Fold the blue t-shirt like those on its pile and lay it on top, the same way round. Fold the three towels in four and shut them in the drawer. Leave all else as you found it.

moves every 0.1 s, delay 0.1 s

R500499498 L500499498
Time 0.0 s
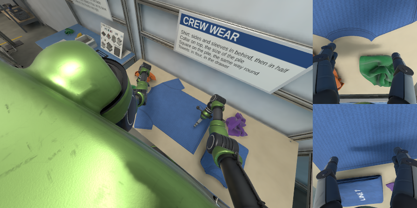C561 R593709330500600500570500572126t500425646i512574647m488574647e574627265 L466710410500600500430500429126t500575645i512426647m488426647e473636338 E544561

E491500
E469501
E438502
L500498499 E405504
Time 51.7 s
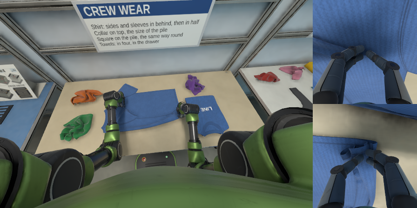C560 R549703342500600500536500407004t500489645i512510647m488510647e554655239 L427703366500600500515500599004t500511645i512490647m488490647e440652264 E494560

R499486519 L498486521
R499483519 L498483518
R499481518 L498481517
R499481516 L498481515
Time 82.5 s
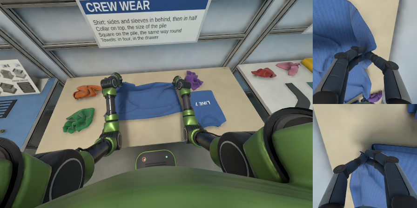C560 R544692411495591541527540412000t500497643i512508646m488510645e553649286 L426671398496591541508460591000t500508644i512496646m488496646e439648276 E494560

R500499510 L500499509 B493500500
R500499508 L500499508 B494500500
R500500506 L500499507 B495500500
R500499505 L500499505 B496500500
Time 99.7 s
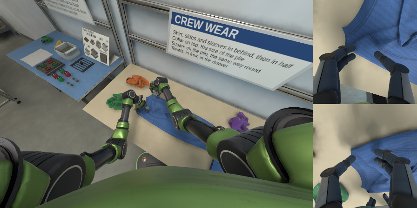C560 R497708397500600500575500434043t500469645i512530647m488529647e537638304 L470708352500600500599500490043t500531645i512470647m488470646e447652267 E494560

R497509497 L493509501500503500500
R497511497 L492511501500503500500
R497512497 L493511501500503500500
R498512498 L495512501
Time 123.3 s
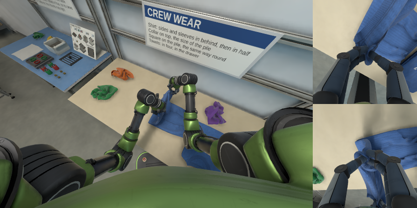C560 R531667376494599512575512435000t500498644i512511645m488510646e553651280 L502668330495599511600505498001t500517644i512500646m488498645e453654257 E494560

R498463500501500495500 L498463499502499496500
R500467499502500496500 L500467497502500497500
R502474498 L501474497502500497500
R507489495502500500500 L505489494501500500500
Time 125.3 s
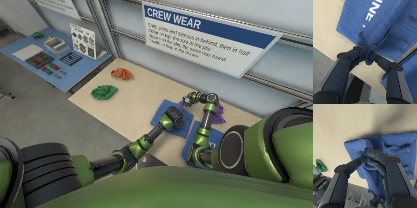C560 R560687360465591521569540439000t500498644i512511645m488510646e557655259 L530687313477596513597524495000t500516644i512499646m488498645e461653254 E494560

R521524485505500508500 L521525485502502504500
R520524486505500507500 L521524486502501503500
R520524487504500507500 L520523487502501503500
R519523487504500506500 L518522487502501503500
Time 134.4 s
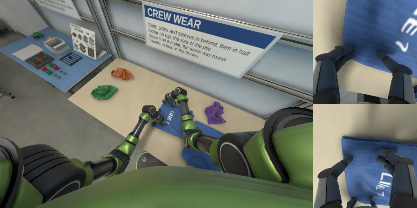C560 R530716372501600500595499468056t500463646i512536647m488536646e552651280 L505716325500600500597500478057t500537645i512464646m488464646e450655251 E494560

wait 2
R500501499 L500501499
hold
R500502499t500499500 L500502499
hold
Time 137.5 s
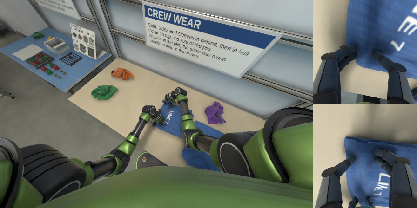C560 R530717372501600500595500468039t500472645i512528646m488528646e552651281 L506717325500600500598500478035t500526646i512474647m488473647e450655252 E494560

Rt500505500i500496500m500496500 Lt500493499i500506500m500505500
Rt500505500i500496500m500496500 Lt500493499i500506500m500505500
Rt500505500i500496500m500496500 L499502499i500506500m500505500
R500502499t500505500i500496500m500496500 Lt500494500i500506500m500505500
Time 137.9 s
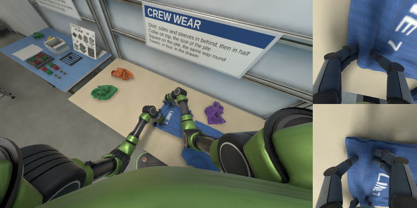C560 R530717372501600500595500468032t500476646i512526646m488525646e552651281 L506717325500600500598500478025t500520646i512479647m488477647e450655252 E494560

Rt500505500i500496500m500496500 L499503499i500506500m500505500
Rt500505500i500496500m500495500 Lt500494500i500507499m500505500
R500503498t500506500i500501500m500501500 Lt500499499i500507499m500505500
Rt500506500m500501500 Li500507499m500505500
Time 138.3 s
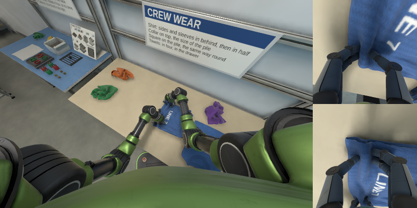C560 R530717372501600500595499468025t500480646i512523646m488522647e552651281 L506717325500600500598500478018t500518646i512483647m488481647e450655252 E494560

Rt500506500 L499502499i500507499m500505500
Rt500507499 Lm500505500
Rt500507497i500496499m500495499 L500503498t500499500i500507500m500506500
Rt500519491i500484496m500484496 L500503498m500506500
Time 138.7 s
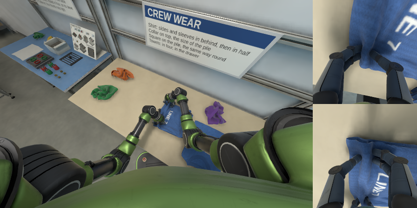C560 R530717372501600500595500468023t500485646i512525646m488524647e553651281 L506717325500600500598500478017t500520646i512487647m488484647e451655252 E494560

Rt500529482i500475491m500474490 Li500507499m500506500
R500502499t500529481i500474490m500474489 Li500509498m500506499
Rt500525484i500477491m500477490 Lm500507499
R500502499 L500502498i500503498m500507499
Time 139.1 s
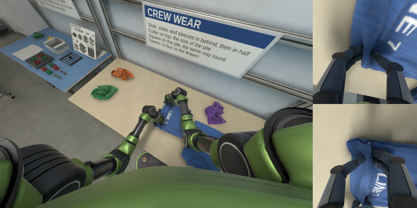C560 R530717372501600500595499468006t500495641i512518644m488517645e552651281 L505717325500600500598500478013t500520646i512491648m488489647e450655252 E494560

Li500502499
R500503499 Lm500506499
L500503499t500493498i500506498m500505498
Lt500479491i500517492m500515492
Lt500468483i500526486m500524487
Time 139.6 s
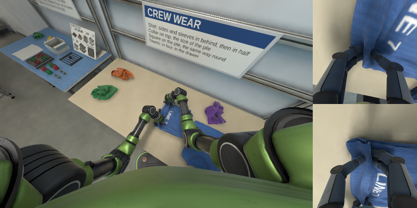C560 R530717372501600500595499468005t500494641i512517645m488517645e552651281 L506717325500600500598500478010t500520646i512492647m488492647e450655252 E494560

Lt500466480i500528484m500526485
Li500527484
hold
hold
R500503498 L499503499
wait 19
R500502499
R500497498 L500498498
R501491497500500501500 L501492497
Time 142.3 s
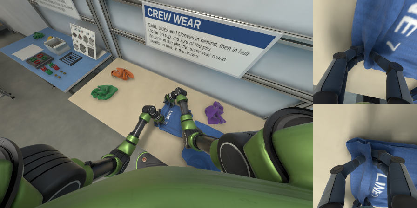C560 R530718372501600500595499468006t500494641i512517645m488517645e552651281 L505717325500600500598500478005t500516644i512493646m488494646e450655252 E494560

R502484497 L502485497
R503479497 L502479496500501500500
R503475497500500501500 L503475496
R504472496m500477490 L503473496
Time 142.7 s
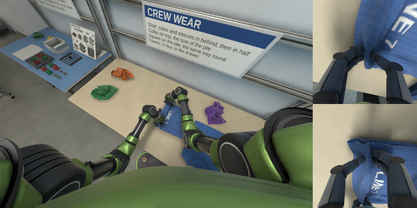C560 R530713371500600500595500468005t500494641i512517645m488517645e553651279 L506713324500600500598500478005t500516644i512493646m488495645e450655251 E494560

R505471496 L505472496
R506471496 L506471495
R507471495 L506471495
R507472495 L506472495
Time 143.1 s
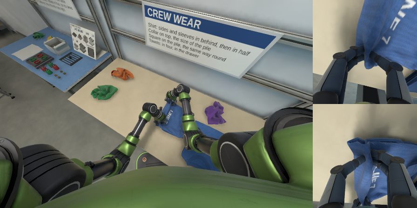C560 R532704370500600500595500468005t500494641i512517645m488517645e553652278 L507704323500600500597500478005t500516644i512493646m488495645e450655251 E494560

R506473495 L506474495
R506475496 L506475495
R505477496 L505478496
R504480496 L504481496
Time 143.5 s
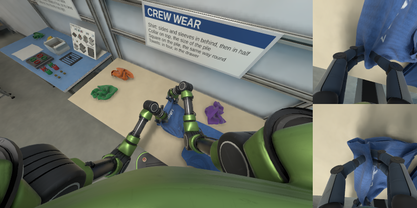C560 R534696369500600500595500468005t500494641i512517645m488517645e554652277 L510696322500600500597500478005t500516644i512493646m488495645e451655251 E494560

R503486497 L503487497
L501493498
R500497499
hold
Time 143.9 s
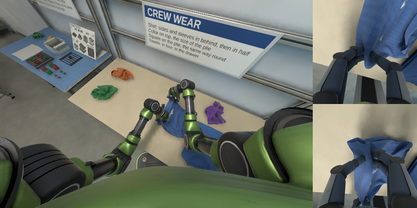C560 R535691368500600500595500468005t500494641i512517645m488517645e554652278 L511691321500600500597500478005t500516644i512493646m488495645e452655252 E494560

hold
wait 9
R500497499 L500497499
R500492499e500492502 L500492499e500493501
R500484499e500484502 L500484499500500499500e500485500
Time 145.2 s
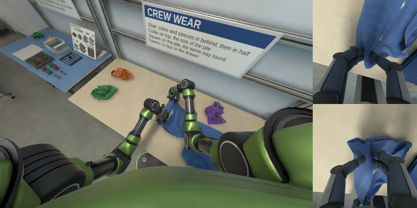C560 R535690368500600500595500468005t500494641i512517645m488517645e554652278 L511690321500600500597500478005t500516644i512493646m488495645e452655252 E494560

R500476499e500477502 L500477499e500477500
R499470499e500473502 L499470499e500474501
R499467499e500472503 L499467498e501473502
R499468499e500472503 L499468499e501473502
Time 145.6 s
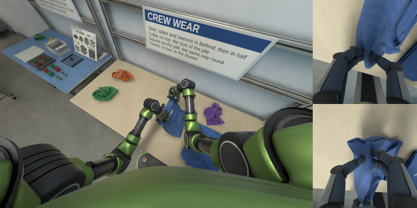C560 R535690368500600500595500468005t500494641i512517645m488517645e554653278 L511690321500600500597500478005t500516644i512494646m488495645e452656252 E494560

R500470499e500473502 L500471499e501473501
R500472499e500473502 L500472499e501473501
R500473499e500473501 L500473499e500473501
R499473499e500473501 L499473499e500473501
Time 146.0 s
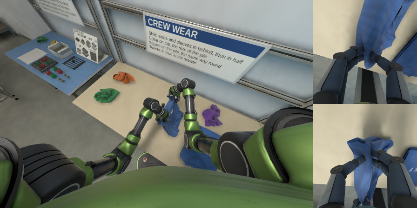C560 R535689368500600500595500468005t500494641i512517645m488517645e554653278 L511689321500600500597500478005t500516644i512494646m488495645e452656252 E494560

R499473498e500473501 L499473499e500473501
R499473498e500473501 L499474499e500473501
R500473499e500473501 L500474498e500473501
R500474499e500473502 L500474498e500473500
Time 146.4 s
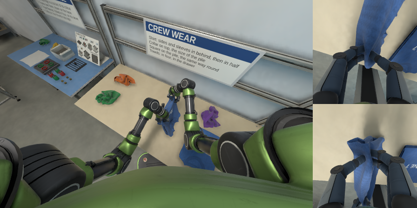C560 R535689368500600500595500468005t500494641i512517645m488517645e554653278 L511689321500600500597500478005t500516644i512494646m488495645e452656252 E494560

R500477499e500473501 L500477498e500473500
R500483499e500477501 L499483499e500478500
L499491499
hold
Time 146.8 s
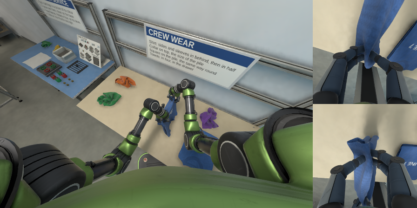C560 R535690368500600500595500468005t500494641i512517645m488517645e554653278 L511690321500600500597500478005t500516644i512494646m488495645e452655252 E494560

R499498499
hold
hold
hold
hold
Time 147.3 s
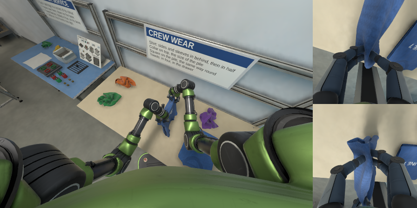C560 R535691368500600500595500468005t500494641i512517645m488517645e554652277 L511691321500600500597500478005t500516644i512494646m488495645e452655252 E494560

R501492497501500501500 L501492498501500500500
R502485496502500501500 L502485497503500501500
R504477496504500501500 L504477496504500501500
R505473495505500501500 L505473495505500501500
R505469495505500501500 L506470495505500501500
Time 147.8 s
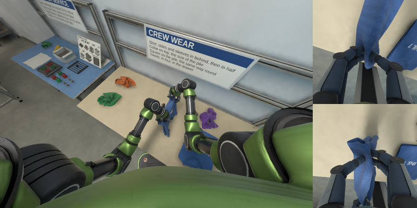C560 R536687367499600502595502468005t500494641i512517645m488517645e554652276 L511687321500600502597501477005t500516644i512494646m488495645e452655252 E494560

R505467494506500501500 L506467494505500501500
R505466495506500500500 L506466494506500501500
R506466494506500500500 L506466494506500501500
R506467495506500501500 L506467494506500501500
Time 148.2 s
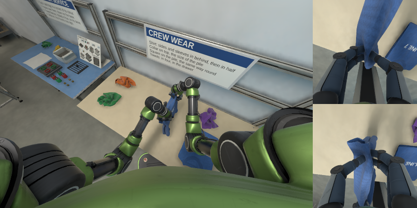C560 R538677366498600508595505468005t500494641i512517645m488517645e555653275 L513677320498600508597503478005t500516644i512493646m488495645e453654253 E494560

R506468494505500501500 L505469495505499501500
R505471495505500501500 L505472495504500500500
R504476496 L504476496504500500500
R502484497503500500500 L503483497
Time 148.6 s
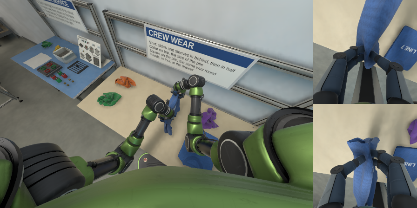C560 R540666365497599515595508468005t500494641i512517645m488517645e555653275 L515667318497599515597506478005t500516644i512493646m488495645e455654254 E494560

hold
hold
hold
hold
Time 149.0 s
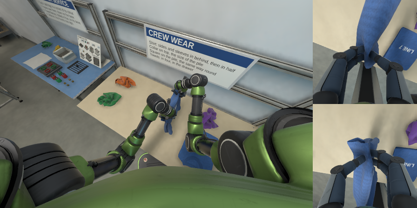C560 R541663365497598517595508469005t500494641i512517645m488517645e555653275 L516663318497599517597506478005t500516644i512493646m488495645e456654255 E494560

hold
hold
R499498498
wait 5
R496499498500501501500 L494499499502501503500
R493499498500502502500 L489499500504503506500
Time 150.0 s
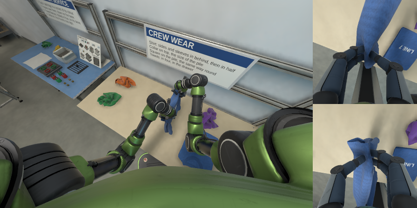C560 R540662365497598517595508469005t500494641i512517645m488517645e555653275 L516663318497599517597507478005t500516644i512493646m488495645e456654255 E494560

R489498498501503502500 L485499501506505509500
R488498498501504503500 L483499502507506510500t500469482
R487498497501504503500 L482499502507507511500
R486498497501505503500 L480499503508507511500
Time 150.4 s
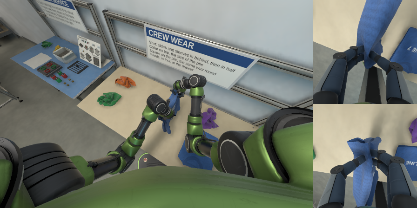C560 R537662364495598518593511465005t500494641i512517645m488517645e555653274 L511663319489597524595517474005t500516644i512493647m488494646e456654255 E494560

R485498497501505503500 L479499503508507512500
R484498497501505504500 L477499503508507513500
R483498497501506504500 L476498504508508513500
R483498497502506504500 L475498504508508513500
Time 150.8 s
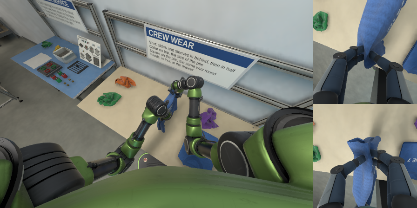C560 R533662364492598519591515460005t500494641i512517645m488517645e554653272 L504662321478592533589533468005t500516644i512493647m488494646e455654253 E494560

R483498497502506504500 L474499504508508512500
R482498497502506504500 L474499504508507512500
R482498497501507504500 L473500505508507512500
R481499496501507505500 L473500505508507512500
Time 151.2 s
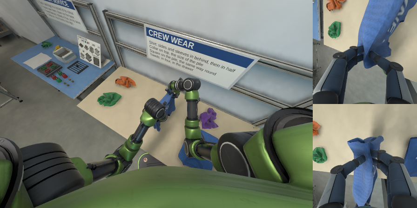C560 R527662363490597521587519454005t500494641i512517645m488517645e553654269 L496662323469585544581547465005t500515643i512493647m488494646e453655250 E494560

R481499497501507505500 L472500505508507511500
R481498497502507505500 L472499505507506511500
R481498497502507504500 L471498505506506510500
R481498496502507504500 L471498505506505510500
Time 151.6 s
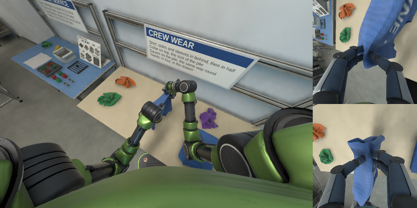C560 R521661363486596523582524448005t500495641i512517645m488517645e553654266 L487662325463576553571560463004t500515643i512493647m488494646e450655246 E494560

R481498496501507505500 L472499504506505509500
R482498497501506505500 L473499505505505508500
R482498497501506504500 L473499505504504507500
R483499497501506504500 L474499505504504506500
